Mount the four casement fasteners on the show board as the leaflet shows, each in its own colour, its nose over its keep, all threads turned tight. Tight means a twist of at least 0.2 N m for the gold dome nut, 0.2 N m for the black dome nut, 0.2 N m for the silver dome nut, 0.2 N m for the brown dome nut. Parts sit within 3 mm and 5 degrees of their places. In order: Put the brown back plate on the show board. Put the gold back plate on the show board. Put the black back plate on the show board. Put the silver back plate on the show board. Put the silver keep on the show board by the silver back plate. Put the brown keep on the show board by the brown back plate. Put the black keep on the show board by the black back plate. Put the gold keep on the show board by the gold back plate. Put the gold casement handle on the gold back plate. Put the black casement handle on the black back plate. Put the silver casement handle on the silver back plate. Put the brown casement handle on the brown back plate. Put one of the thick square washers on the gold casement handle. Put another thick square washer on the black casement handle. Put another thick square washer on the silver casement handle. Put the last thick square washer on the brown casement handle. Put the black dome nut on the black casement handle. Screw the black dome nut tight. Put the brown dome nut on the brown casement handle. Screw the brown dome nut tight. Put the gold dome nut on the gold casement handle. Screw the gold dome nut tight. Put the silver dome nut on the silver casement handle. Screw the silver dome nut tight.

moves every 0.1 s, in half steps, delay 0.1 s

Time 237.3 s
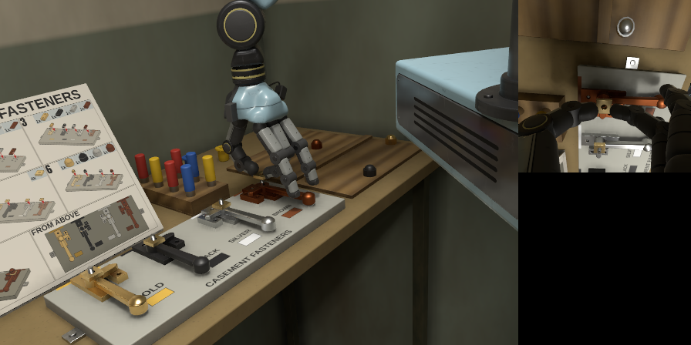C521 R497585470502600498576498435016t500478658i530595676m500518661r470595676e568426460

R500512500
R502512500
R502512500
R500510500
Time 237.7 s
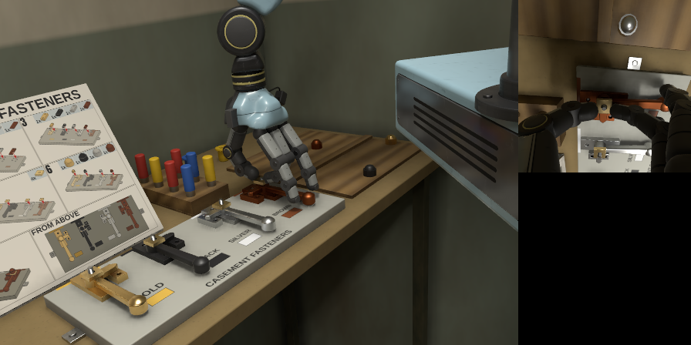C521 R497588470502600498576498435016t500478658i530595676m500518661r470595676e567428461

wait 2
Rt500505497m500491496
Rt500502499m500496499
Rt500499500m500501500
hold
Rt500499500
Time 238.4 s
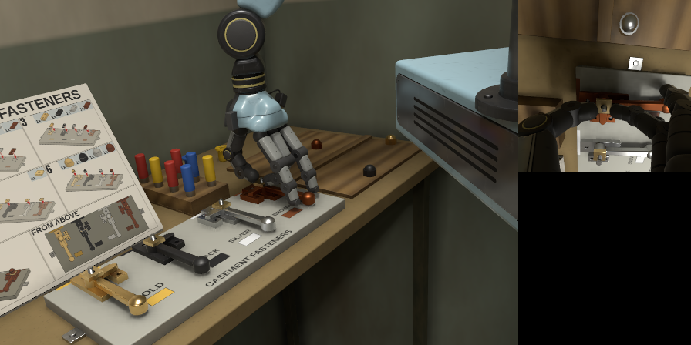C521 R497589470502600498576498435017t500477658i530595676m500518660r470595676e566428461

Rt500498500m500502500
Rt500497500m500503500
Rt500499500i500514493r500513493
Rt500501500i500517491m500501500r500519489
R502484500t500498500i500517490m500504500r500519488
R506464500500502500500t500496500i500516489m500505500r500516489
